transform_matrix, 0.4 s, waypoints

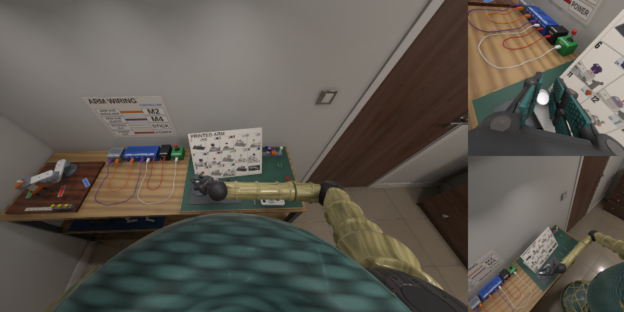R 526 237 122, 50 63 -60, 78 -63 0, 22. Head 4 52. Camera 125 5 883, 61 4 -79, 7 -100 0
matrix: 0.378 0.779 0.500 0.526 0.465 -0.626 0.626 0.237 0.801 -0.004 -0.599 0.122; gripper: 0.022
head: 0.067 0.916

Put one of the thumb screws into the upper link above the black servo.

matrix: 0.377 0.779 0.501 0.526 0.465 -0.627 0.625 0.236 0.801 -0.003 -0.599 0.122; gripper: 0.036
head: 0.069 0.915
